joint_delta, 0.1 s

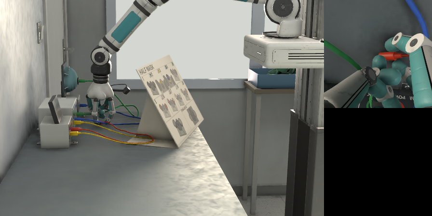R joints 13 69 69 -9 39 -42, 699 -170 24, 4 -11 -99, 82 58 -3, 33, tips 0 31 90, 29 -10 147, 18 25 147, 8 -8 129, 18 4 106. Torso joints 850. Base. Camera 616 1827 515, -8 -97 -22, -100 8 1

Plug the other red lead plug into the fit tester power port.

R499501498520509478504t500496510i500500500m500500500r504492490l503503490 B500500500
